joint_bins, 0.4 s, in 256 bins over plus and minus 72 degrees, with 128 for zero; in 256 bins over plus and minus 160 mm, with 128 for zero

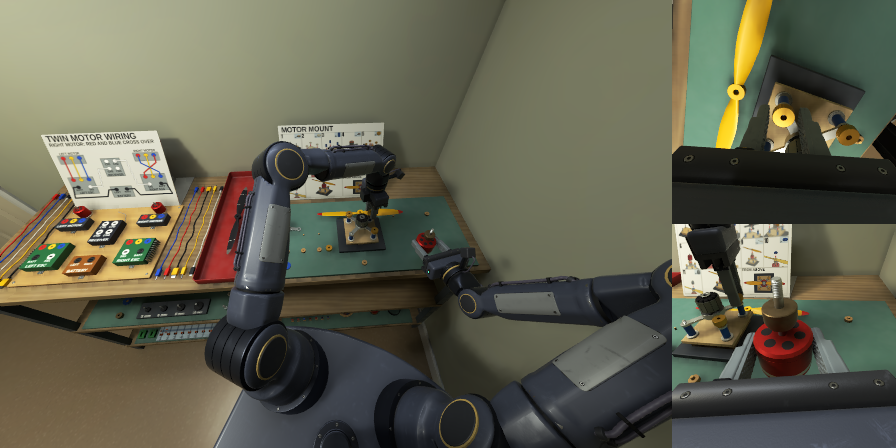R joints 19 42 11 130 -42 -53 -18, 504 -100 132, 78 57 -26, 59 -81 0, 57. L joints -1 58 25 65 -43 71 -17, 595 93 101, 0 0 -100, -77 -63 0, 31. Torso joints 568. Base. Head 20 52. Camera 45 25 715, 58 21 -79, 35 -94 0

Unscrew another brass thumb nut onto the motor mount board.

128 128 128 128 128 128 128 110 135 131 142 129 115 132 43 73 129 128 128 128 128 128
